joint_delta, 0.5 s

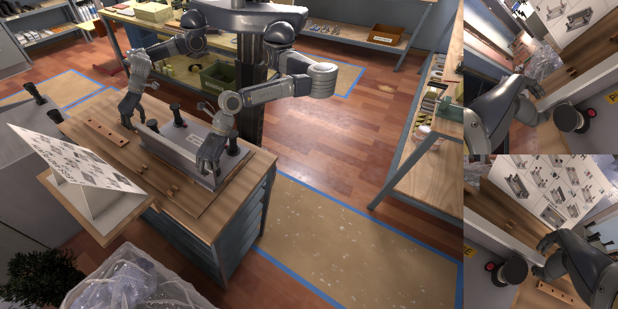R joints 50 77 -74 101 49 -84 52, 550 -220 995, 2 0 -100, 99 -13 2, 35, tips 15 21 124, 23 71 125, 6 72 125, -10 41 62, -22 40 55. L joints 43 98 -93 87 72 -57 44, 604 181 997, 2 0 -100, -99 13 -2, 35, tips 15 -21 124, 24 -71 125, 6 -71 126, -10 -41 61, -22 -40 56. Torso joints 560. Base. Camera 985 506 1605, -57 -35 -75, -48 88 -4

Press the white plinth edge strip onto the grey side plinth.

R497540530503542473500501t500499500i501502500m500502500r500500504l500500503 L509529530505535473485502t500501500i500498500m500498500r500500504l500500503
